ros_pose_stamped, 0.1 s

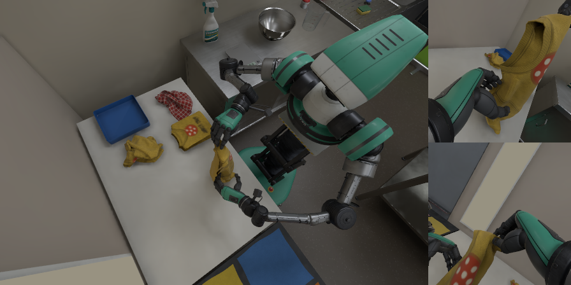R 511 -77 1214, 60 31 -74, 71 20 67, 0, tips 17 36 124, 23 51 126, 3 49 126, -13 47 122, -28 49 109. L 507 -1 1018, -48 -74 -47, -84 54 0, 59, tips 15 -10 124, 21 -84 125, 4 -84 125, -13 -84 121, -28 -87 109. Base. Camera 743 164 1916, -28 -34 -90, -83 55 5
right_pose: {position: {x: 0.5112, y: -0.0769, z: 1.2136}, orientation: {x: 0.542, y: 0.758, z: 0.323, w: 0.166}}
right_gripper: {position: 0.0000}
right_thumb: {thumb_x: 0.0170, thumb_y: 0.0359, thumb_z: 0.1243}
right_index: {index_x: 0.0226, index_y: 0.0511, index_z: 0.1259}
right_middle: {middle_x: 0.0034, middle_y: 0.0488, middle_z: 0.1263}
right_ring: {ring_x: -0.0127, ring_y: 0.0471, ring_z: 0.1220}
right_little: {little_x: -0.0276, little_y: 0.0488, little_z: 0.1092}
left_pose: {position: {x: 0.5067, y: -0.0009, z: 1.0185}, orientation: {x: 0.410, y: -0.753, z: 0.245, w: 0.453}}
left_gripper: {position: 0.0590}
left_thumb: {thumb_x: 0.0145, thumb_y: -0.0101, thumb_z: 0.1243}
left_index: {index_x: 0.0211, index_y: -0.0839, index_z: 0.1253}
left_middle: {middle_x: 0.0037, middle_y: -0.0843, middle_z: 0.1249}
left_ring: {ring_x: -0.0125, ring_y: -0.0845, ring_z: 0.1215}
left_little: {little_x: -0.0279, little_y: -0.0873, little_z: 0.1094}
base: {forward: 0.0000, left: 0.0000, turn_left: 0.000}

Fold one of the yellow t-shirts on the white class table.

right_pose: {position: {x: 0.5112, y: -0.0769, z: 1.2138}, orientation: {x: 0.542, y: 0.758, z: 0.323, w: 0.166}}
right_thumb: {thumb_x: 0.0194, thumb_y: 0.0688, thumb_z: 0.1083}
right_index: {index_x: 0.0182, index_y: 0.0295, index_z: 0.1157}
right_middle: {middle_x: 0.0050, middle_y: 0.0384, middle_z: 0.1206}
right_ring: {ring_x: -0.0127, ring_y: 0.0479, ring_z: 0.1219}
right_little: {little_x: -0.0276, little_y: 0.0490, little_z: 0.1092}
left_pose: {position: {x: 0.5102, y: -0.0032, z: 1.0191}, orientation: {x: 0.411, y: -0.752, z: 0.246, w: 0.453}}
left_gripper: {position: 0.0687}
left_thumb: {thumb_x: 0.0146, thumb_y: -0.0046, thumb_z: 0.1242}
left_index: {index_x: 0.0211, index_y: -0.0882, index_z: 0.1252}
left_middle: {middle_x: 0.0037, middle_y: -0.0887, middle_z: 0.1249}
left_ring: {ring_x: -0.0125, ring_y: -0.0888, ring_z: 0.1214}
left_little: {little_x: -0.0269, little_y: -0.0898, little_z: 0.1093}
